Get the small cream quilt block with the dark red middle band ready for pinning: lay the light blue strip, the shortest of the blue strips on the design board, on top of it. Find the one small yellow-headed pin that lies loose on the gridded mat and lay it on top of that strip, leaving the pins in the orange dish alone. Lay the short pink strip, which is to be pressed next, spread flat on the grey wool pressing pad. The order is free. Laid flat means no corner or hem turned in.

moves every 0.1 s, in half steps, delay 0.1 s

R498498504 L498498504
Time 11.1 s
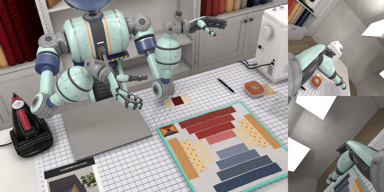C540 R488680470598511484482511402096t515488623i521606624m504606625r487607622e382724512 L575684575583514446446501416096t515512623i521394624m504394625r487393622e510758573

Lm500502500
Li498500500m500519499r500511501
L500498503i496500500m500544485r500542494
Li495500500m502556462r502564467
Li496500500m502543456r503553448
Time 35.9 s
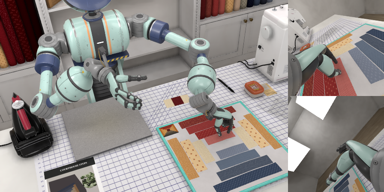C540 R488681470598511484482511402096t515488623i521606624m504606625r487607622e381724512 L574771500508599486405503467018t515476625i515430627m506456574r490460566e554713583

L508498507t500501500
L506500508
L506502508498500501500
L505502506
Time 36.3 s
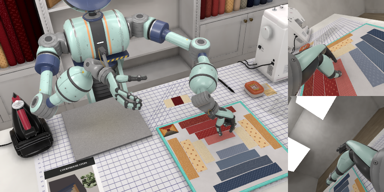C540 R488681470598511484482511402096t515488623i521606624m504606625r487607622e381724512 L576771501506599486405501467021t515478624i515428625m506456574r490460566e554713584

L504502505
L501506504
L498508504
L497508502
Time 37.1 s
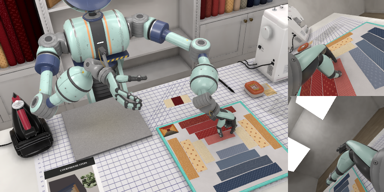C540 R488681470598511484482511402096t515488623i521606624m504606625r487607622e381724512 L577773501506599485405501468021t515478625i515428625m506456574r490460566e554714584

L497506502t500498500i500502500
L494506502t500495500i500505500
L493506500
L491506502t500495500i500506500
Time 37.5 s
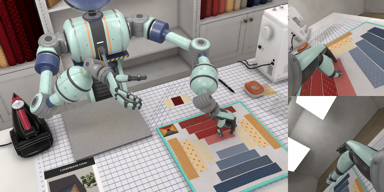C540 R488680470598511484482511402096t515488623i521606624m504606625r487607622e381724512 L577773501505599485405500468020t515477625i515428626m506456574r490460566e554714584

L490506500t500495500i500501500
L490506500
L490506500500500503500t499496500
L491506502t500496500
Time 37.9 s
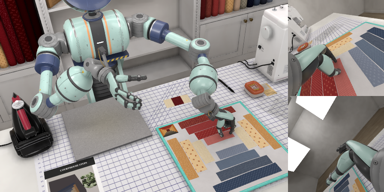C540 R488680470598511484482511402096t515488623i521606624m504606625r487607622e381724512 L576773500505599485405500468014t515470625i515427626m506456574r490460566e554714584

L491506502t500496500
L488506501t500496500
L488506501t500496500
L488506501t500496500
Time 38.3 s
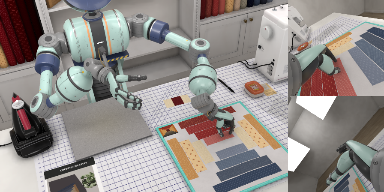C540 R488680470598511484482511402096t515488623i521606624m504606625r487607622e381724512 L575773500505599485405500468010t515466625i515426626m506456574r490460566e554714583

L488506501t500496500
L488506501t500496500
L490506500t500496500
Lt500496500
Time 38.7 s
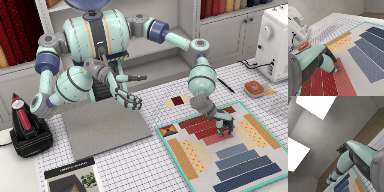C540 R488680470598511484482511402096t515488623i521606624m504606625r487607622e381724512 L574773500505599485405500468006t515461625i515425626m506456574r490460566e553714583

L493504500t500495500
Lt500494500
hold
hold
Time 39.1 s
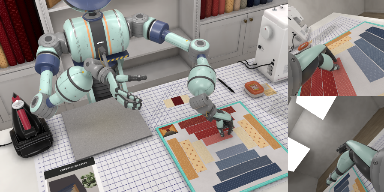C540 R488680470598511484482511402096t515488623i521606624m504606625r487607622e381724512 L573773499505599485405500468000t515456625i514425626m506456574r490460566e553714583

Lt501490496i502516497m500500499r500500499
Lt501486494i503521495m500500498r500500497
Lt500497498i502515497r500500498
L498498504500500500500t499518502i500498500m500500501r499500500
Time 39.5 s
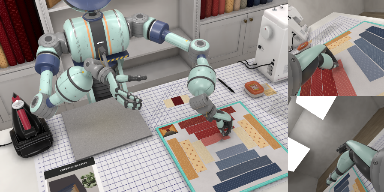C540 R488681470598511484482511402096t515488623i521606624m504606625r487607622e381724512 L573773499505599485405500468000t516447622i516436624m506456573r490460565e553714583

Lt500525502i499492501r500500502
Lt500526501i499490501
L500498503500500497500t499523500i499493501
Lt499517500
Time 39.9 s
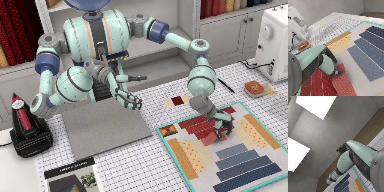C540 R488681470598511484482511402096t515488623i521606624m504606625r487607622e381724512 L573773499505599485405500468009t516467624i516431625m506456574r490460566e553714583

Lt499509500
L499500506
hold
L501500504t500500501
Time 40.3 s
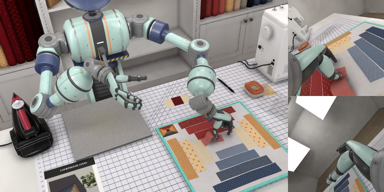C540 R488681470598511484482511402096t515488623i521606624m504606625r487607622e381724512 L574773499506599486405501468025t515482624i515428625m506456574r490460566e553714583

L501502504502500499500t500493500i500506499r500500499
Lt501483498i502515497m500500497r500500497
Lt502473494i503524493
Lt499500500i499494501m500500501r500500501
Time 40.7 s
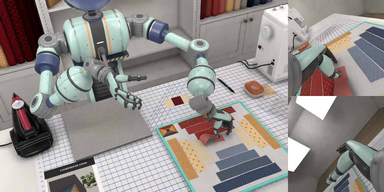C540 R488680470598511484482511402096t515488623i521606624m504606625r487607622e381724512 L574773499506599486405502468019t515479624i516434624m506456573r490460565e553714582

Lt499510502i498486503m500500502
hold
Lt499513502i499492501m500500501
Lt499510501
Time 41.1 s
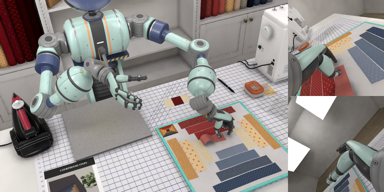C540 R488680470598511484482511402096t515488623i521606624m504606625r487607622e381724512 L574773500507599486405502468017t516474624i515429625m506456574r490460566e553714582

Lt499509501i500499500
Li500501500
Li500501500
hold
hold
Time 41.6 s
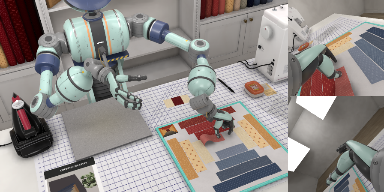C540 R488680470598511484482511402096t515488623i521606624m504606625r487607622e381724512 L574773500507599486405502468022t515479624i515428625m506456574r490460566e553714583

L498502504502498493500
L502500506503498488500
L509500508503498488500
L517502510503498490500
L527502512t500499500
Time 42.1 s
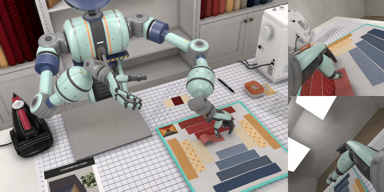C540 R488680470598511484482511402096t515488623i521606624m504606625r487607622e381724512 L575772500512598487406508467027t515483625i515428625m506456574r490460566e552714582

L532504516502500496500t500495500
L533504518t500492500
L529506516t500491500
L525506514t500490500
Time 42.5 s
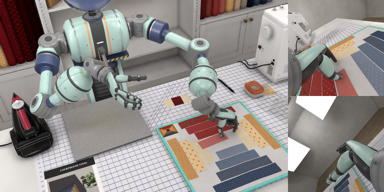C540 R488680470598511484482511402096t515488623i521606624m504606625r487607622e381724512 L581772502515598488406510467029t515486625i515428625m506456574r490460566e554713583

L520504513t500491499
L513498510t500491499
L504492505500500500500
L484486499498500504500t500498499
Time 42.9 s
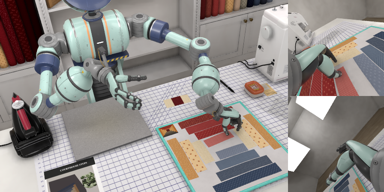C540 R488681470598511484482511402096t515488623i521606624m504606625r487607622e381724512 L585772503515598489406510467020t515477625i515428625m506456574r490460566e555713585

L465488494497502510500t500503500
L456494491497502512500
L458500491497502512500
L475502496t500502500
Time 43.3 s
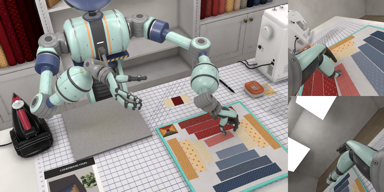C540 R488680470598511484482511402096t515488623i521606624m504606625r487607622e381724512 L579771501509599487406504468020t515477624i515428625m506456574r490460566e555713584

hold
L498498504498500501500
hold
L498498504500498500500
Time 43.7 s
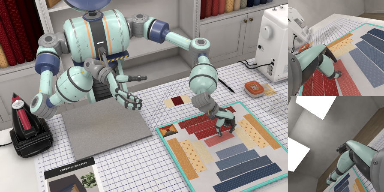C540 R488681470598511484482511402096t515488623i521606624m504606625r487607622e381724512 L576771500506599486405501468022t515478624i515428625m506456574r490460566e554713584

L493502500500490500500
L490506497500482500500
L493510498500484500500
L496510501
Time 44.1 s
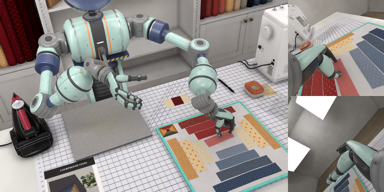C540 R488680470598511484482511402096t515488623i521606624m504606625r487607622e381724512 L575772500506599486407501464022t515479624i515428625m506456574r490460566e552713581

L499508506
L498506507
hold
hold
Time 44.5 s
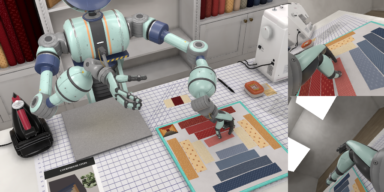C540 R488680470598511484482511402096t515488623i521606624m504606625r487607622e381724512 L575773499507599486409501459022t515479624i515428625m506456574r490460566e551714580

hold
Lt500497500i500504500
Lt500496500i500505500
hold
Lt500496500i500506500
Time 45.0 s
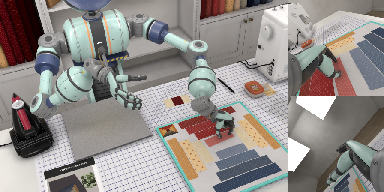C540 R488680470598511484482511402096t515488623i521606624m504606625r487607622e381724512 L575773499508599486409501459019t515477624i515429626m506456574r490460566e551714580

Lt500496500
hold
Lt500496499i501508498
Lt501486496i502519494m500500497r500500498
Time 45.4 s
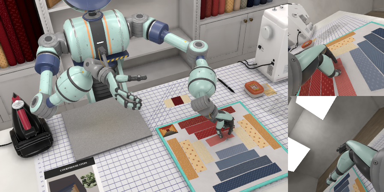C540 R488680470598511484482511402096t515488623i521606624m504606625r487607622e381724512 L575773500508599486409501459014t515473624i515431626m506456574r490460566e551714580

Lt502476492i504528490r500500497
Lt502476491i504524490m500500497
Lt501485495i502512496m500500497r500500497
Lt501490497i501507498m500500497r500500497
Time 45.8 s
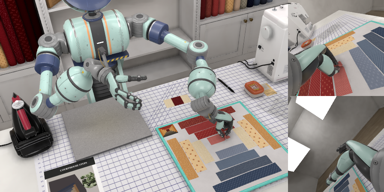C540 R488681470598511484482511402096t515488623i521606624m504606625r487607622e381724512 L575774499507599486409501459000t516462621i518448621m506456571r490460563e551714580

Lt500495499i499504499m500500497
Lt500497500i500502500m500500497r500500497
Li500501500m500500497
L499502506502500499500t501489497i502509497m500500497r500499498
